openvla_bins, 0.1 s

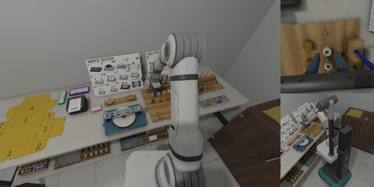R 105 -15 861, 0 68 73, -27 -71 65, 35. Base. Camera 1544, 0 -68 -74

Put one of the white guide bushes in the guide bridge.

128 132 132 128 128 128 82 128 128 128
